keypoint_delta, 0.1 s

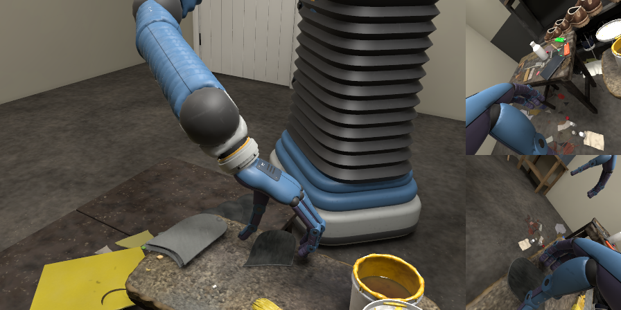R 71 433 556, 2 100 -1, 96 -2 -26, 86, tips 15 -9 142, 23 92 142, 6 92 142, -10 93 137. L 445 280 511, 0 100 0, -21 0 98, 116, tips 15 27 139, 23 -111 142, 6 -111 142, -11 -112 137. Camera 458, 0 45 89, 100 -1 0

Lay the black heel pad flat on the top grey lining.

R500506501504499498495499500t500500501i500501500m500500500r500501500 L500500500500500500500500500
